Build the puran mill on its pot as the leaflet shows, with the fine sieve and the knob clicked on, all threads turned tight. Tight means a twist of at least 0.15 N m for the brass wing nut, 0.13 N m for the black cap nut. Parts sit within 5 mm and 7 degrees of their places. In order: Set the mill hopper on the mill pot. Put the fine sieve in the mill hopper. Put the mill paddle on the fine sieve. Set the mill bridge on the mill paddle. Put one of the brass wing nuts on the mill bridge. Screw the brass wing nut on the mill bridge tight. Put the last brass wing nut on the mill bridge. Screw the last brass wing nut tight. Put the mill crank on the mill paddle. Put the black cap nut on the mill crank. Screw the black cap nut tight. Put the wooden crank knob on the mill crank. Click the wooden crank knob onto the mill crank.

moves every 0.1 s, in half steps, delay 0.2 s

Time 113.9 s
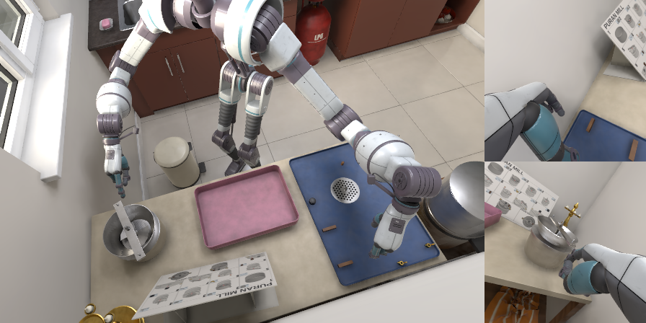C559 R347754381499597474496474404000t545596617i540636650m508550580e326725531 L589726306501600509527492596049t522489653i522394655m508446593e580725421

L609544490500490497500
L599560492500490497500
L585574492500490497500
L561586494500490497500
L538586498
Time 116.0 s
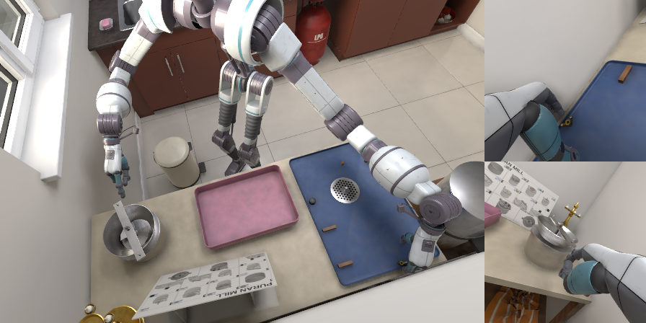C559 R347754381499597474496474403000t545596617i540636650m508550580e326725531 L622769301501600508515492598049t522489653i522394655m508446593e579726421

L502502507
L502498510i500501500
L502500513e497506506
L502500513e496508504
L502502513i500503500
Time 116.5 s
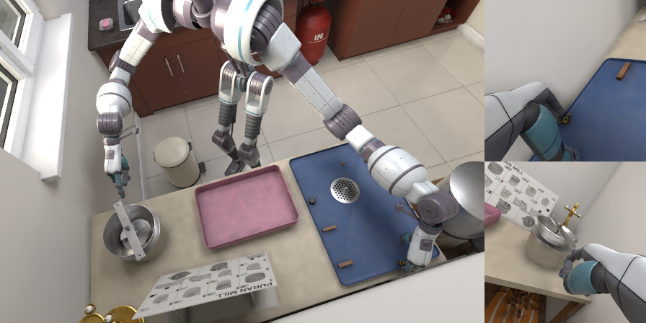C559 R347754381499597474496474403000t545596617i540636650m508550580e326725531 L622769303501600508515492599050t521489653i521393655m508446593e579727423

L503506511503500500500
L503508511i500505500
L503510511i501507500
L502512513i501508501
L503512520i501510501
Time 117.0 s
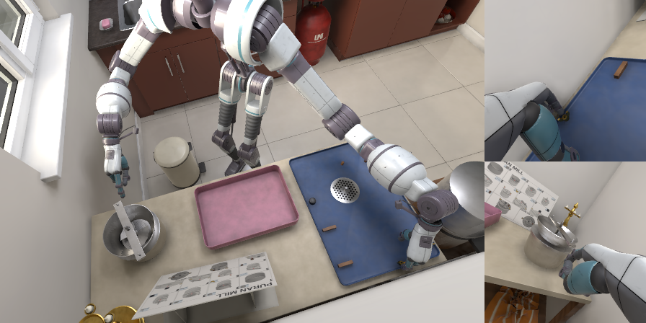C559 R347754381499597474496474403000t545596617i540636650m508550580e326725531 L623769305502600508515492599052t521490653i520389654m508446593e578728424

L505512527i501512501
L506512534i502515501
L507512537i502515501
L505512538i503516500
L504512537i503515500
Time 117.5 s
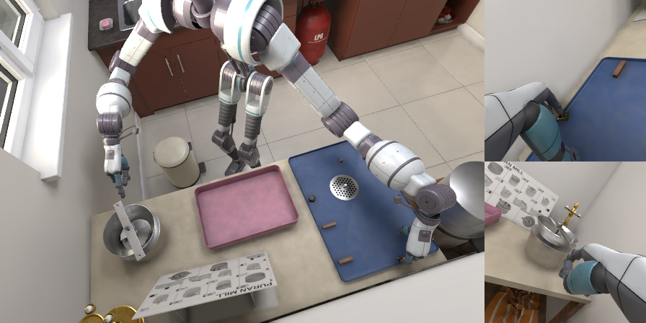C559 R347754381499597474496474403000t545596617i540636650m508550580e326725531 L624770311502600507515493599051t521490653i520390654m508446593e578730430

L505512532i503514500
L505510527i502512500
L503500517
L502490510i501508500
Li501507500
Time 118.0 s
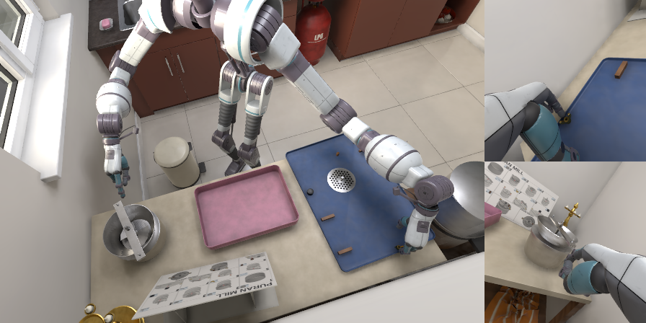C559 R347754381499597474496474403000t545596617i540636650m508550580e326725531 L625770317502600507515493599047t521490653i522399655m508446593e578732435

L500492500i501502500
Li500497500
Li499492500
L500500500i499492500
L500498500t500497497i499499494
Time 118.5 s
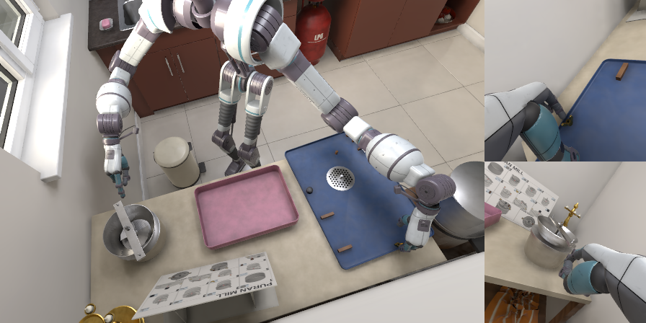C559 R347754381499597474496474403000t545596617i540636650m508550580e325725531 L625768318502600509515491598046t521489653i522401655m508446593e579731435

L500494500t501493490i501505488
L500488497t502489483i502508484
L500482494497500500500t502491483i502508486
L500482486496500502500t501492489i502509492
L498490476493500502500t501492496i502510498
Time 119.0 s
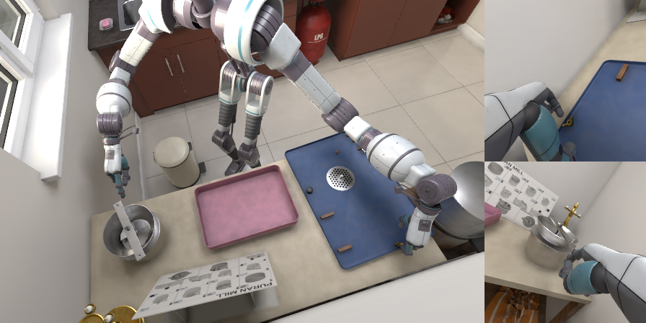C559 R347754381499597474496474403000t545596617i540636650m508550580e325725531 L625766317502600508515492598031t524478638i524407638m508446593e580731435

L499494469490500502500t500490499i501505500
L499498469490500502500i500505500
L498498473492500500500t500501499i500504498m500500499
L498500482t500504500i500501500m500500501
L500500489497500500500t500501500i500501500
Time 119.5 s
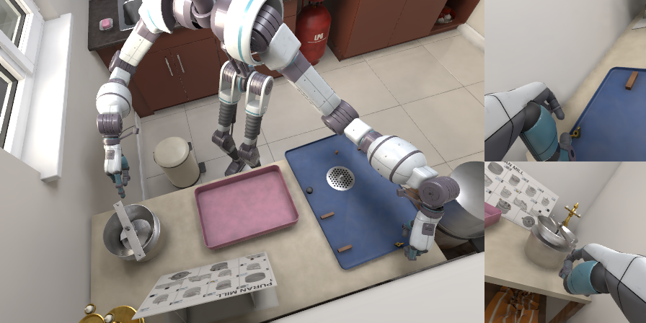C559 R347754381499597474496474403000t545596617i540636650m508550580e326725531 L624764310500600501515499599016t524467633i526417635m508446592e579730431

Lt500497500i500500501m500500501
Lt500496500
Lt501494498i501507498m500500498
Lt500499500i500500499m500499500
L500502503500498500500i500498500
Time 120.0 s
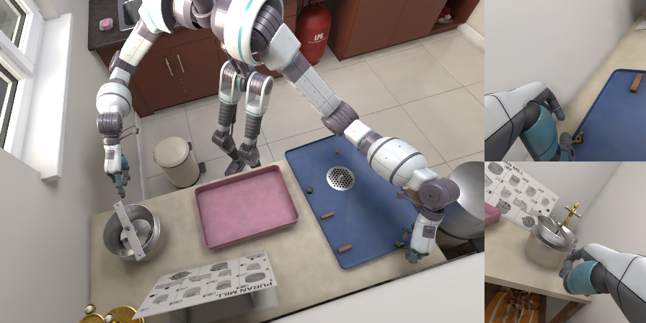C559 R347754381499597474496474403000t545596617i540636650m508550580e326725531 L624764309500600500515500599013t524466633i526419635m508446593e578730430

L500512508500496500500t500501501m500500501
L499526513500494500500
L499542516500494500500
L499554516500494500500
L499550510
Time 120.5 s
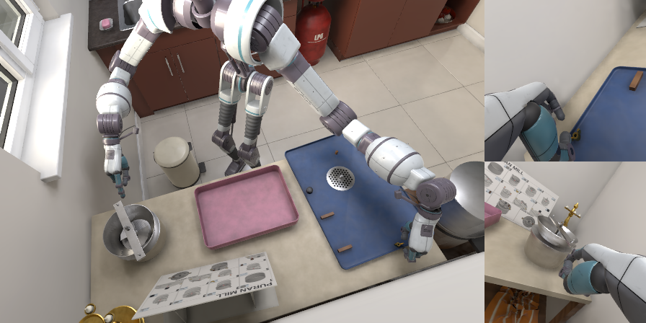C559 R347754381499597474496474403000t545596617i540636650m508550580e326725531 L624769311500600500512500599014t524465633i526418635m509446593e577733432

L499538504
L500524500
L500516500
hold
L500504500
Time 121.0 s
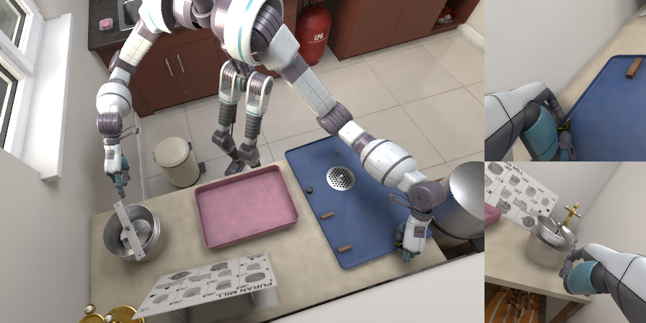C559 R347754381499597474496474403000t545596617i540636650m508550580e326725531 L624777312500600500510500599014t524465633i526417635m509446593e575735434

Li500501501
hold
hold
Lt500497500
Lt500495500i500500499
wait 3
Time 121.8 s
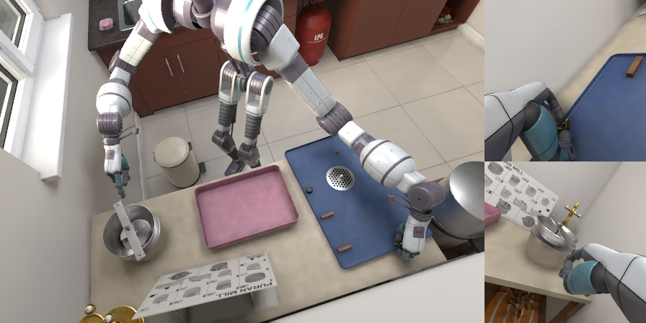C559 R347754381499597474496474403000t545596617i540636650m508550580e326725531 L624778312500600500510500599010t524461633i526417635m509446593e574735434

hold
Lt500503500i500502500m500500499
Lt500500499i500504499m500500496
L500498500t500501499i500502499
L500492500i500502499m500500496e494504497
L501484501t500499500i500502499m500500496
L500478500i500503499m500500496
L500468500m500500496
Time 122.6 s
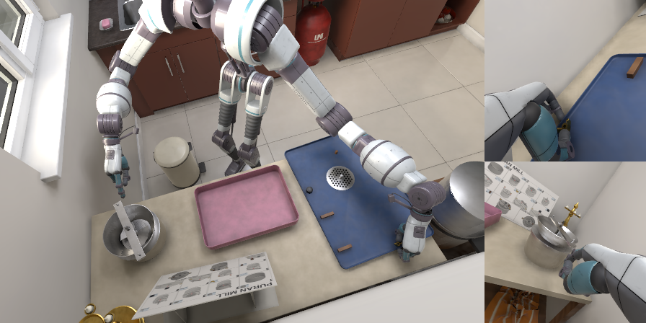C559 R347754381499597474496474403000t545596617i540636650m508550580e325725531 L624777312500600500510500599010t524462632i526419635m509446588e574735433

L500460500t500498499i500503499m500500496
L500456500t500497499i500503499m500500496
L500460500t500496499i500503499m500500496
L500472500t500500502i500500502m500500511
L500486500t500498502i500502502m500500512
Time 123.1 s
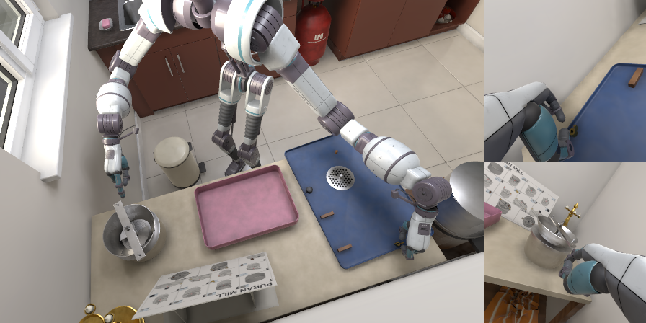C559 R347754381499597474496474403000t545596617i540636650m508550580e325725531 L624767312500600500511500599004t524459632i527424633m509445581e576733433

Li500503502
Lt500496500i501505500
Lt500496500i501505500
Lt500504500i500496500
Lt500509500i499491500
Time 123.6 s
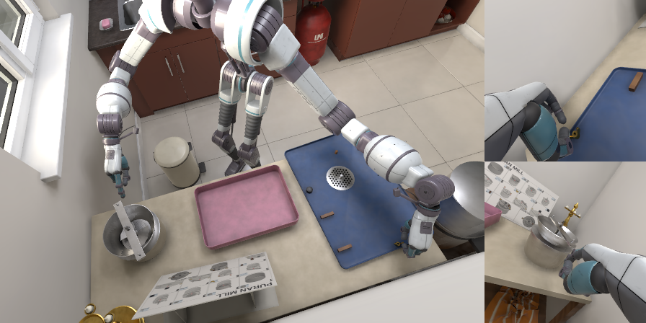C559 R347754381499597474496474403000t545596617i540636650m508550580e325725531 L624765312500600500510500599000t524455633i527428635m509445593e577733433

Lt500510500i499490500
Li499494500
hold
hold
L500498500
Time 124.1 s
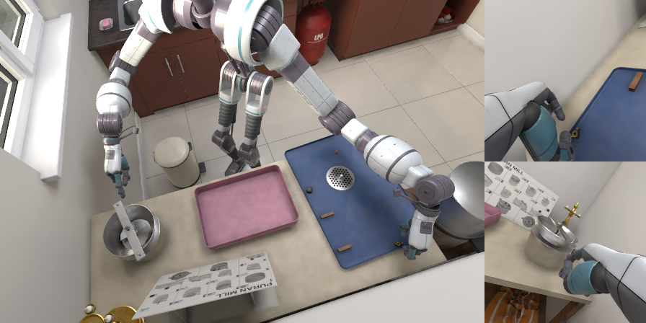C559 R347754381499597474496474403000t545596617i540636650m508550580e325725531 L624765312500600500511500599014t524465633i526418635m509445593e577733433

L500490500
L500484500
L501480499
L501484499
L501490499
hold
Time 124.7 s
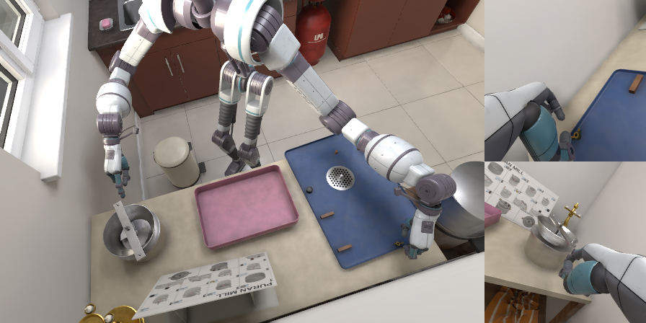C559 R347754381499597474496474403000t545596617i540636650m508550580e325725531 L624762312500600500511500599014t524465633i526418635m509445593e578732433

hold
L500516503
L500534503500498500500
L499554504
L499560501
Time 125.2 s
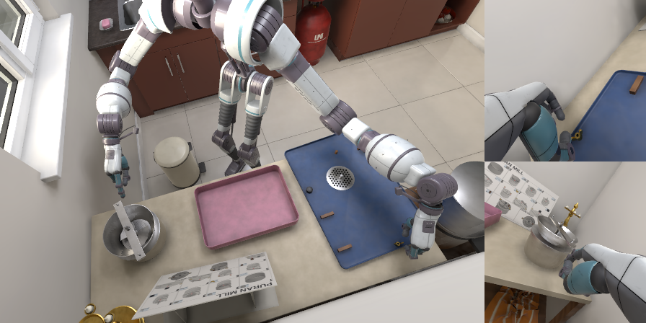C559 R347754381499597474496474403000t545596617i540636650m508550580e325725531 L624765312500600500510500599014t524465633i526418635m509445593e577733434

L500556503
L499544501
L500528500
L500518500
L500510500
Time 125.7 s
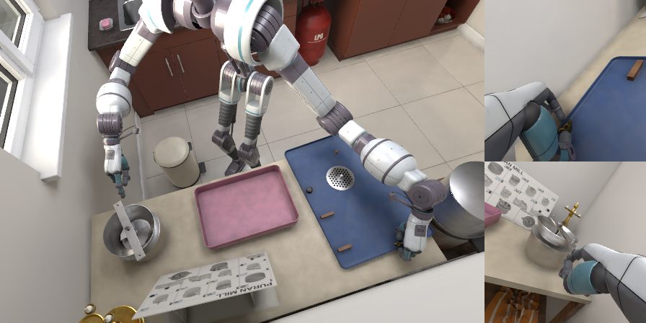C559 R347754381499597474496474403000t545596617i540636650m508550580e325725531 L624777313500600500510500600014t524465633i526417635m509445593e574735434

hold
hold
L500500500t500498500
Lt500495500
hold
hold
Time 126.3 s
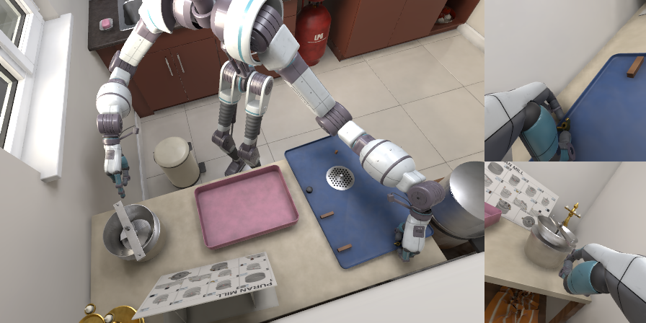C559 R347754381499597474496474403000t545596617i540636650m508550580e325725531 L624778312500600500510500600011t524462633i526417635m509445593e574735434

hold
hold
hold
hold
hold
hold
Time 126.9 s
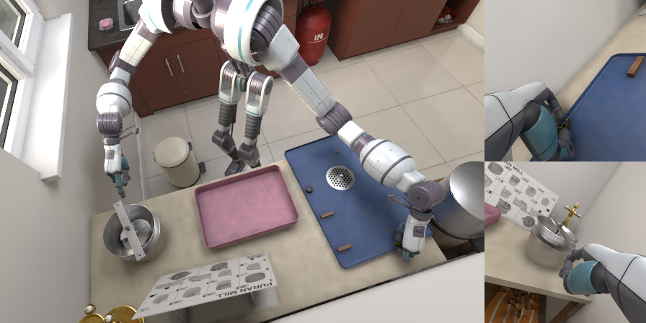C559 R347754381499597474496474403000t545596617i540636650m508550580e325725531 L624778312500600500510500600009t525461633i526417635m509445593e574735434

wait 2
Lt500502499i500502499m500500499
Lt500500499i500504499m500500497
Lt500498498i501506498m500501496
L500496500m500500496
L500488500t500497499i501505498m500500496
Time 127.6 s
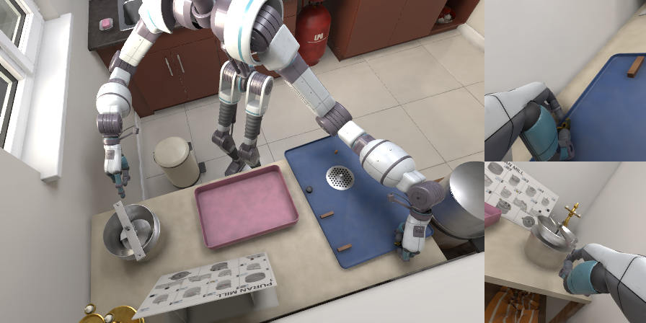C559 R347754381499597474496474403000t545596617i540636650m508550580e325725531 L624778312500600500510500600008t524461632i526420635m509446590e574735434

L500480500m500500496
L499472501t500498500m500500496
L500478503t500498500i500503499m500500496
Lt500498500i500503500m500500496
Lt500498500m500500496
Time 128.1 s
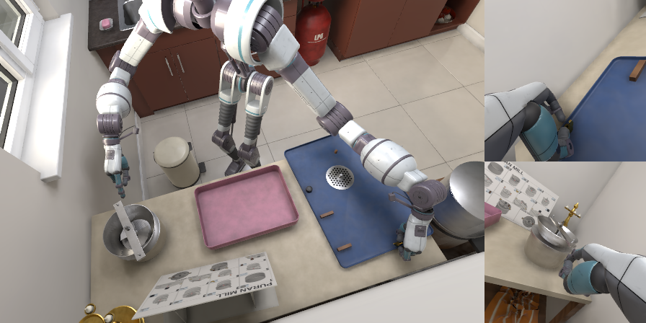C559 R347754381499597474496474403000t545596617i540636650m508550580e325725531 L624774312500600500509500600003t524458631i527424633m509446585e575735434

Lt500502502i500498502m500500510
L500500500t500506502i499495502m500498509
Lt500510501i499492501m500500508
Lm500500504
hold
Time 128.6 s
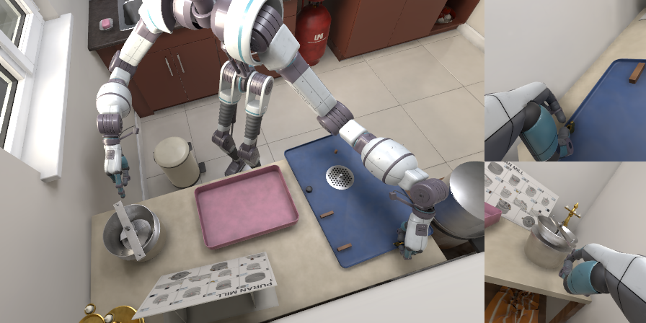C559 R347754381499597474496474403000t545596617i540636650m508550580e325725531 L624773313500600500510500600009t524462633i526421635m509445590e575735434

hold
hold
L500496500
L500486500
L500474500
L501458499
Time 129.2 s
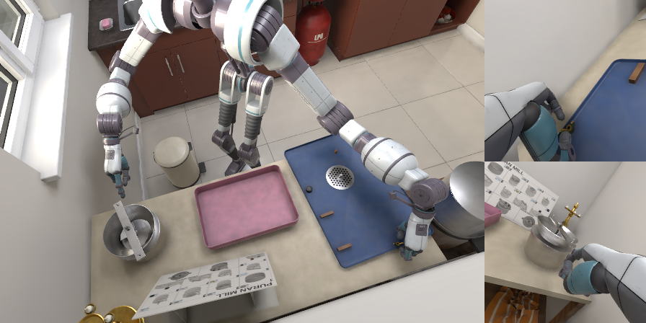C559 R347754381499597474496474403000t545596617i540636650m508550580e325725531 L624772313500600500510500600014t524466633i526418635m509446593e576734435

L501452499
L500456497
L499470499
L500484500
hold
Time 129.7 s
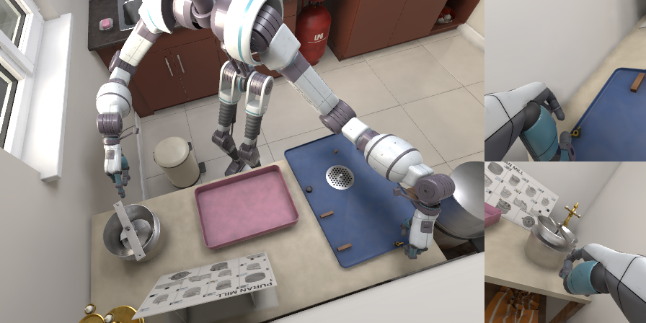C559 R347754381499597474496474403000t545596617i540636650m508550580e325725531 L624763312500600500510500600014t524466633i526418635m509446593e578732434

hold
hold
L500500503503500500500t500503500i500497500
L499498507506498500500t500506500i499493500
L499498513508498500500t500510502i499491500
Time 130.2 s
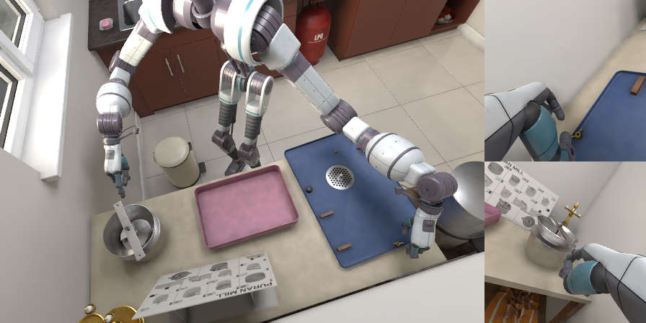C559 R347754381499597474496474403000t545596617i540636650m508550580e325725531 L624762313500600501510499600017t524468633i526416635m509446593e579732434

L499498518510498498500t498511506i497490505
L499496518511496500500t497511511i498493509
L498496520513496498500t496510514i497490515
L499496518514498500500t499507513i499494514
L500498520514498500500t502506509
